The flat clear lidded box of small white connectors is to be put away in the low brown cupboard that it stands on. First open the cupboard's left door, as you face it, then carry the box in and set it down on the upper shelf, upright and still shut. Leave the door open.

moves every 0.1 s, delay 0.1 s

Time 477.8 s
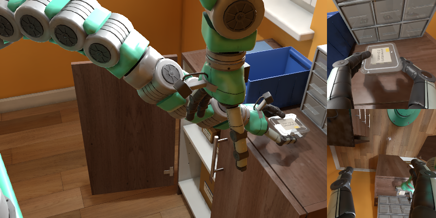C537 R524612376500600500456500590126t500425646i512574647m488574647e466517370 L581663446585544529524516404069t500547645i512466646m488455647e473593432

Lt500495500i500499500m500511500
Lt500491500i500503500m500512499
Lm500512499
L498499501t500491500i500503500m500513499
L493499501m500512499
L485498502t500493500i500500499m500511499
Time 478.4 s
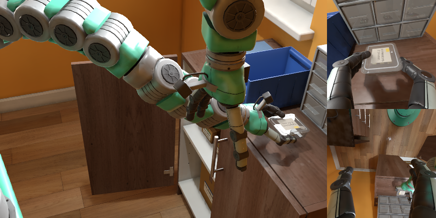C537 R524612376500600500456500590126t500425646i512574647m488574647e466517370 L580663446585544529524516404067t500546645i512469646m488456647e472592432

L474498504t500494500i500499500m500510499
L463498507500499500500t500495500i500498500
L453497507t500496500m500509499
L447496510
L446497513500498501500t500494500m500511499e456491474
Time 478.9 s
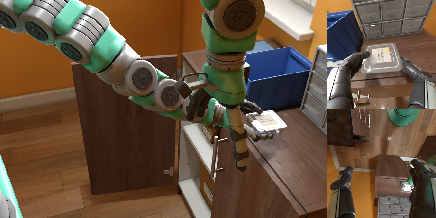C537 R524612376500600500457500590126t500425646i512574647m488574647e466517370 L561661448586543528524515404068t500546645i512467646m488455647e455587424

L447499520t500493500i500501500m500512499e461494477
L450501525e469495484
R500500500 L456505533e482494496
L462510540m500511500
L467514545
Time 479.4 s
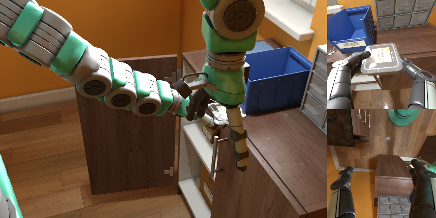C537 R524612376500600500456500590126t500425646i512574647m488574647e466517370 L537662463586543528524515404067t500546645i512468646m488455647e443584420

L471516548t500494500i500499500m500510500
L472517549501498501500t500495500e507504533
L473518548e506508534
L474520547t500494500m500512499e507512537
L478526544t500493500i500501500e510519539
